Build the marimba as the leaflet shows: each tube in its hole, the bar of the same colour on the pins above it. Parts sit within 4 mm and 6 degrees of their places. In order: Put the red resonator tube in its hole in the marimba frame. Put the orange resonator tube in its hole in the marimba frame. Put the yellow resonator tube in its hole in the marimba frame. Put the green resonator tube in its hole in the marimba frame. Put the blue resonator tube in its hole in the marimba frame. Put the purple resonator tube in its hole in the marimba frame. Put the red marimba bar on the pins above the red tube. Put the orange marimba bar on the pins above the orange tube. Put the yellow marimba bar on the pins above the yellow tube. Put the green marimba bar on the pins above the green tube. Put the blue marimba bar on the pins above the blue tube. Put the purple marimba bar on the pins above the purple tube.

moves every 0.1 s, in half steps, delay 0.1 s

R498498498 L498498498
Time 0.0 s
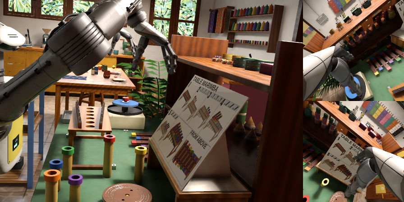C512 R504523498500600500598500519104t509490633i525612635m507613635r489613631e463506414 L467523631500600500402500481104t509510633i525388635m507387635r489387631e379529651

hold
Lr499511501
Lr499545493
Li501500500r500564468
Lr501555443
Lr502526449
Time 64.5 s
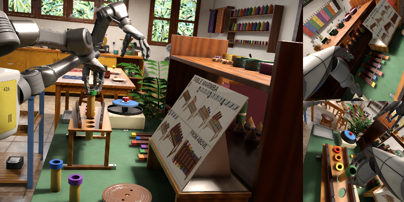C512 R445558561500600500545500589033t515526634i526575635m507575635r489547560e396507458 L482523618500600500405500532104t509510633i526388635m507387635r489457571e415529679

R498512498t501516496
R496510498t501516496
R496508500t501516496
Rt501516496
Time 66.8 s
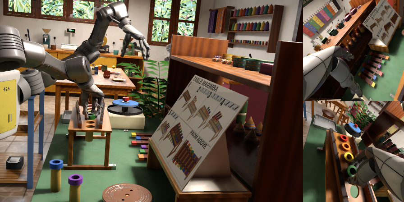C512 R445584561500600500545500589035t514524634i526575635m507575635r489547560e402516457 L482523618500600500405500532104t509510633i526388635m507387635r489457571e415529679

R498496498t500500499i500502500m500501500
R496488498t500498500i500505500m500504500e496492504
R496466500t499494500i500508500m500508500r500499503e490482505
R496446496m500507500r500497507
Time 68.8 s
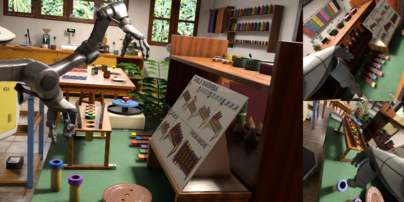C512 R435586486501600501539499592050t513518634i525584635m507584635r489544571e358532410 L482523618500600500405500532104t509510633i526388635m507387635r489457571e415529679

R494550470498498500500
R497534492
R498520500e504502500
R498510500
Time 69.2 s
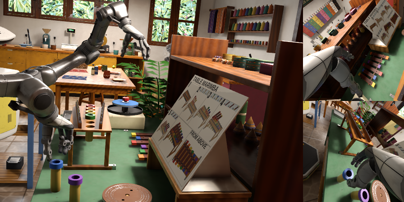C512 R434596480500600500538499593050t513518634i525584635m507584635r489544571e355537407 L482523618500600500405500532104t509510633i526388635m507387635r489457571e415529679

R498502500
hold
hold
R498518502t500503500i500497500m500497500
R498534502t501505500i500496500m500495500
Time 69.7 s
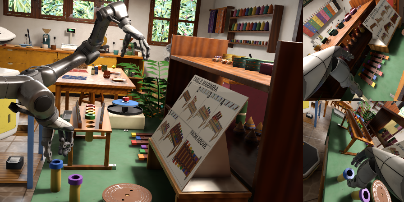C512 R435597480501600500538500593049t513518634i525584635m507584635r489544571e355537407 L482523618500600500405500532104t509510633i526388635m507387635r489457571e415529679

R498530502i500496500
R498518500t501504500i500496500m500495500
Rt501503500i500496500m500496500
R498500500t500503500i500496500m500496500
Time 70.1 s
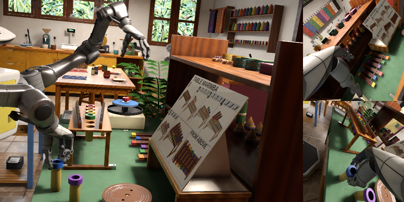C512 R435603480500600500538500593039t514523634i525578635m507578635r489544571e356540406 L482523618500600500405500532104t509510633i526388635m507387635r489457571e415529679

Rt500499500i500496500m500500501
Ri500496500m500501500
Rt500501500i500501500m500499500
Rt501509499i500499500m500496499r500500499
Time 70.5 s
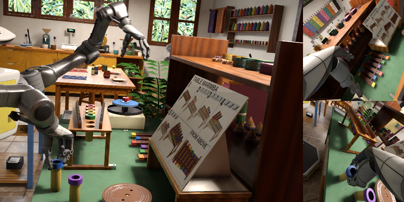C512 R435603480500600500538500593038t514522634i525574635m507577636r489544571e356540406 L482523618500600500405500532104t509510633i526388635m507387635r489457571e415529679

Rt501515497i500497499m500493498r500500497
Rt501508499m500496499
R498494500t500508499i499495499m500495499r500500497
R498486500t500509498i499494499m500494498r500500497
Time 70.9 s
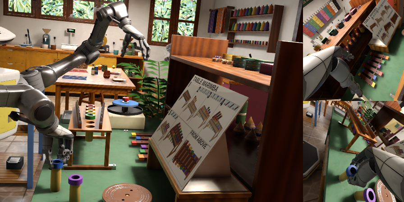C512 R435603480500600500538500593035t514525634i526576635m507576635r489544568e356540406 L482523618500600500405500532104t509510633i526388635m507387635r489457571e415529679

R498472500t501511498r500500497
R500456502t501513498i499493499m500493498r500501497
R505440514t501513498r500501497
R512428531t501514497r500501497e527468520
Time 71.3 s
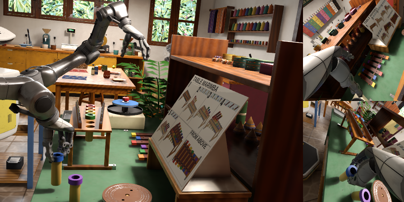C512 R435596481501600500538500593034t514525634i525575635m507575635r489544565e356538407 L482523618500600500405500532104t509510633i526388635m507387635r489457571e415529679

R521424546t501514497r500501497e538462527
R526424556t501514497m500493498
R528426560t501514497i499493498r500501498
R526426560t501515497m499492498r500501499
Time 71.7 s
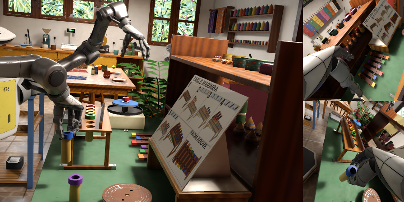C512 R440579491500600500538500593034t514525634i525575636m507575635r489545561e363531412 L482523618500600500405500532104t509510633i526388635m507387635r489457571e415529679

R526424558t501515496i499492498
R526424558t501515496e549462548
R526426562t501516496m500492497e547460551
R524428564t501516496e546462553
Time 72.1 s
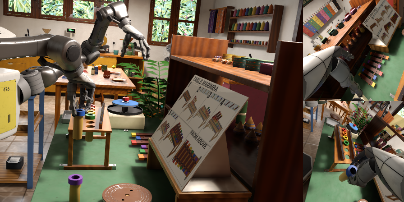C512 R447563505500600500537500593034t514525634i525575635m506575636r489546560e373523421 L482523618500600500405500532104t509510633i526388635m507387635r489457571e415529679

R519436570t501516496e544466555
R513444577t501517496i499491498m500492497e544468559
R502462586t501517496e540472559
R494482592t501517496e536474557
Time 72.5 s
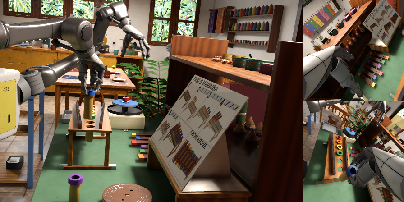C512 R451550522500600500537500593033t514525634i525574635m506575635r489546560e383515433 L482523618500600500405500532104t509510633i526388635m507387635r489457571e415529679

R487502595500500498500t501517496e534478555
R486516591t501517496e533484550
R487534573t501517496e529496540
R491548549t501517496e524506526
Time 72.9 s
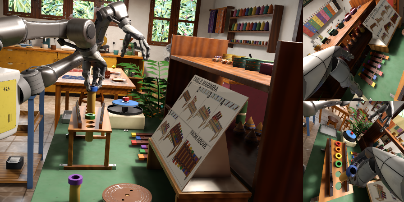C512 R449551542500600499537501593033t514525634i525574635m506575635r489546560e390509446 L482523618500600500405500532104t509510633i526388635m507387635r489457571e415529679

R492546524t500517496e515512511
R494536506t500517496e510514499
R496522498t500517496e506512496
R498510498t500517496e504506498
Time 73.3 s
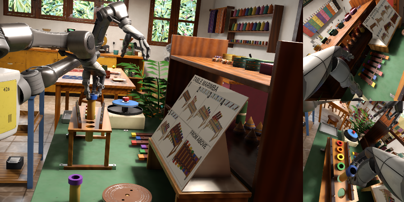C512 R448560547500600499537500593033t514525634i525574635m506575635r489546560e393510449 L482523618500600500405500532104t509510633i526388635m507387635r489457571e415529679

R498504498t500517496
Rt500517496
Rt500517496
Rt500517496
Rt500517496
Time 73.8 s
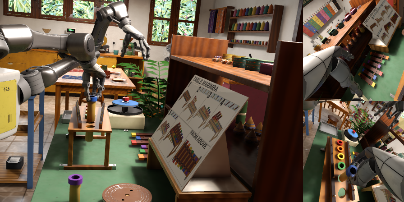C512 R448562547500600500537500593033t514525634i525574635m506575635r489546560e393511448 L482523618500600500405500532104t509510633i526388635m507387635r489457571e415529679

R496502498502500500500t500517496
R496506498504500502500t500517496
R496510498504500502500t500517496
R496510498t500517496
R496510498t500517496
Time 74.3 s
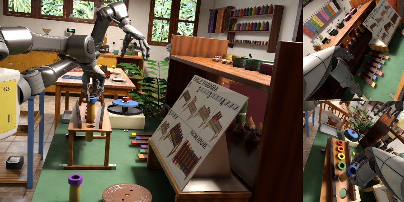C512 R448563547499600502537499593033t514525634i525574635m506575635r489546560e394512447 L482523618500600500405500532104t509510633i526388635m507387635r489457571e415529679

R498506500t500517496
R498502500t500517496
Rt500517496
Rt500517496
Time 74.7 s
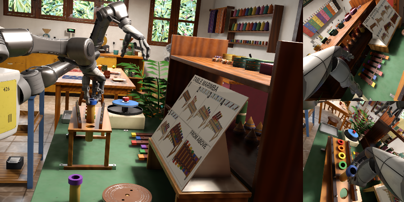C512 R448565547499600502537499593033t514525634i525574635m506575635r489546560e394513447 L482523618500600500405500532104t509510633i526388635m507387635r489457571e415529679

Rt500517496
R496502498t499517496
R496522498t499517496
R498544498t499517496
R498564498t499517496e512522497
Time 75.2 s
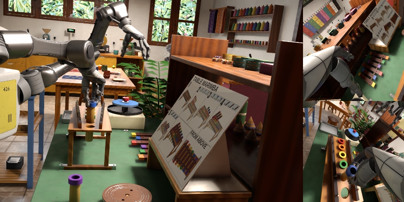C512 R448569547499600502537499593033t514525634i525574635m506575635r489546560e394514447 L482523618500600500405500532104t509510633i526388635m507387635r489457571e415529679

R498570498t499517496e514522499
R496558498t499517496e512520499
R496540498t499517496e510516499
R496520498t499517496
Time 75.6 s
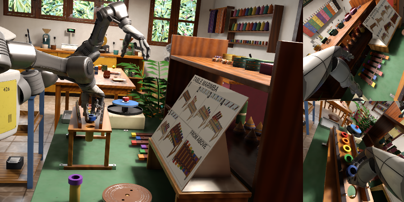C512 R448582547499600502537499593033t514525634i525574635m506575635r489546560e397518446 L482523618500600500405500532104t509510633i526388635m507387635r489457571e415529679

Rt499517496
Rt499517496
Rt499517496
Rt499513497i499494498m500494498
R498502500t500504499i500498499m500498499
R498504500t500499500i500501500m500501500
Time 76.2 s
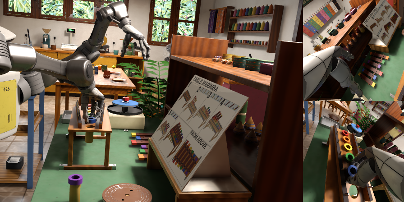C512 R448584547499600502537499593034t514525634i525574635m506575635r489546560e397519446 L482523618500600500405500532104t509510633i526388635m507387635r489457571e415529679

hold
Rt500499500i500501500m500501500
R496500498t500499500i500501500m500501500
R496490498t499496500i500503500m500503500
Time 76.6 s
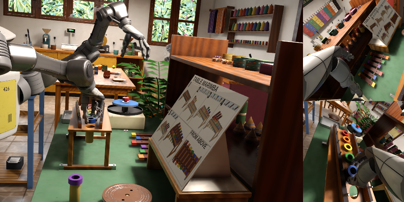C512 R448584547499600502537499593036t514524634i526576635m506576635r489546560e397519446 L482523618500600500405500532104t509510633i526388635m507387635r489457571e415529679

R496468498t499492500i500508500m500508500r500499503
R498444494t499494500i500507500r500498506
R500436470500508498500t500497500i500504500m500504500r500497507e473476484
R500442440500518500500r500498507e454472469
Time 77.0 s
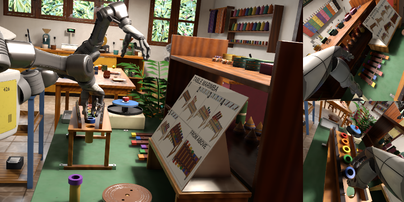C512 R448578546499600502537498593049t513518634i526583635m506583635r489545563e396517445 L482523618500600500405500532104t509510633i526388635m507387635r489457571e415529679

R502464412500522500500
R505488396498524500500r500500503
R508506390498526500500
R506516390498526500500e446510446
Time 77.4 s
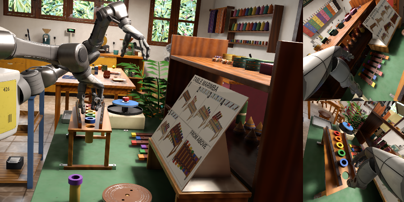C512 R449570529500600502552498586050t513517634i526584635m506584635r489543570e384514435 L482523618500600500405500532104t509510633i526388635m507387635r489457571e415529679

R506520392498524500500r500500501e445510452
R503520394498524500500e449516454
R506522392498524500500e451522456
R506524390498524500500e453520463
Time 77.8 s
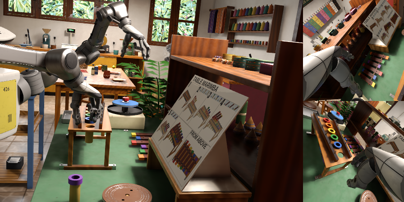C512 R451574505501600501567499574050t513517634i526584635m506584635r489543571e371517423 L482523618500600500405500532104t509510633i526388635m507387635r489457571e415529679

R506528392498526500500e454520467
R505532396498526500500e460522471
R505542400498524500500e464524473
R504554410498522500500
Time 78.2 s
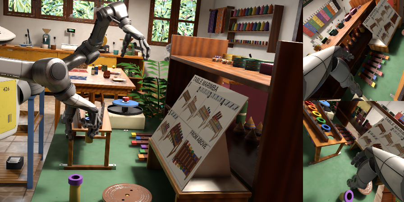C512 R453580481501600501580499560050t513517634i526584635m506584635r489543571e360522415 L482523618500600500405500532104t509510633i526388635m507387635r489457571e415529679

R503564428498522500500
R502570450498520500500
R500556476
R496536494500504498500
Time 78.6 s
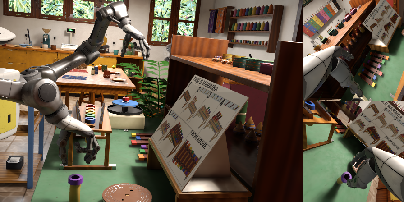C512 R454594465500600500589500546050t513517634i526584635m506584635r489543571e355528410 L482523618500600500405500532104t509510633i526388635m507387635r489457571e415529679

R496520500
R498510500
hold
hold
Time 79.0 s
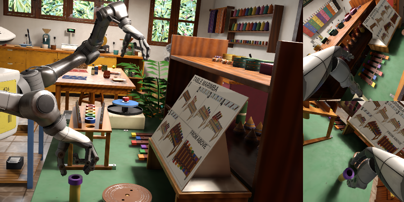C512 R454600464501600500590499544050t513517634i526584635m506584635r489543571e356531409 L482523618500600500405500532104t509510633i526388635m507387635r489457571e415529679

hold
R498518502t500503500i500497500m500497500
R500534502500500502500t501505500i500495500m500495500
R500530502
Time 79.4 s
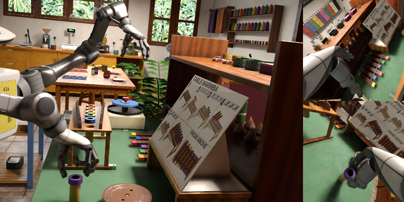C512 R454603464500600500590500544048t513519634i526582635m506582635r489543571e356532409 L482523618500600500405500532104t509510633i526388635m507387635r489457571e415529679

R498516500t501504500i500495500m500495500e510502503
R496506500t500503500i500495500m500495500
Rt500503500i500495500m500495500
Rt500503500i500495500m500495500
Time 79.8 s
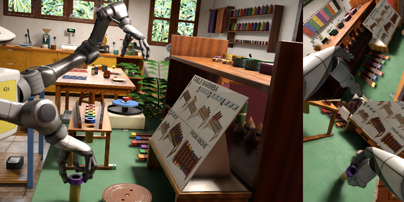C512 R454606464500600500590500544037t514523634i526576635m506576635r489543571e358533409 L482523618500600500405500532104t509510633i526388635m507387635r489457571e415529679

Rt500499500i499500500m501500500
Rt500506499i500498499m500498499r500500499
R498500500t501513498i499495499m500495498r500500497
Rt501518496i499492498m500492497
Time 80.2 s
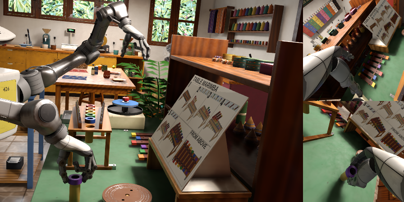C512 R454606464500600500590500544035t514523634i525574635m507575635r489543571e358533409 L482523618500600500405500532104t509510633i526388635m507387635r489457571e415529679

R498498500t501516496r500500497
R498494500t501517496i499491498m500491497r500500497
R498486500t501516497r500500497
R498470500t501516497r500500497
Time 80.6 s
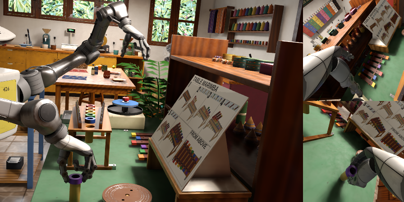C512 R454606464500600500590500544033t514525634i525574635m507574635r489543567e358533409 L482523618500600500405500532104t509510633i526388635m507387635r489457571e415529679

R498454502500498500500t501516497r500501497
R497438516498490500500t501517496r500501497
R496426532500482500500t501517496r500501497
R497422546500476500500t501517496
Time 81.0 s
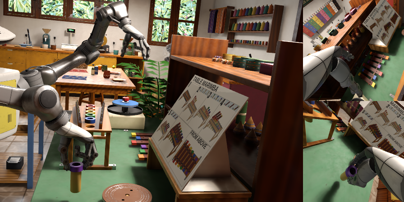C512 R454595466500600500587500549033t514525634i526574635m507573635r489544563e357529410 L482523618500600500405500532104t509510633i526388635m507387635r489457571e415529679

R496420556500474500500t501517496m499492498r500501498e520466523
R496420562500474500500t501517496
R496420564500474500500t501517496r500502499
R495426568500474502500t501517496
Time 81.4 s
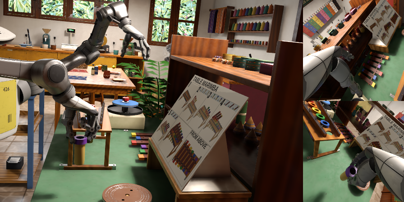C512 R454578479501600499576500565033t514525634i526574635m506573635r489545561e359522415 L482523618500600500405500532104t509510633i526388635m507387635r489457571e415529679

R495432574500474502500t501517496
R494440580502474500500t501517496e542476535
R492450586502474500500t501517496e545476539
R494458590500474500500t501517496e551482542
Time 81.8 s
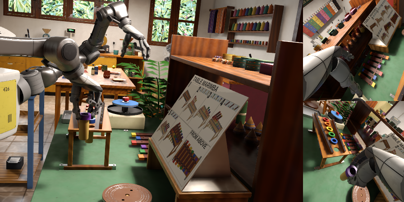C512 R453564496500600500562500579033t514525634i526574635m506573635r489547560e367516421 L482523618500600500405500532104t509510633i526388635m507387635r489457571e415529679

R494466592500474500500t501517496e555488544
R493470594502474500500t501517496e555490548
R491474594502474500500t500517496e554490552
R492478592502474500500t500517496
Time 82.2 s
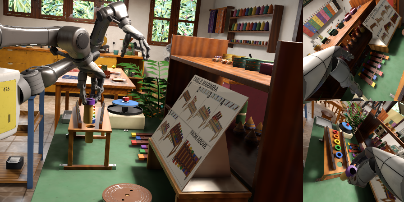C512 R452556517500600499544501590033t514525634i526574635m506573635r489547561e378512431 L482523618500600500405500532104t509510633i526388635m507387635r489457571e415529679

R492486584502472500500t500517496
R494516556500476500500t500517496
R496546530500482500500t500517496
R497548510502490500500t500517496e520524501
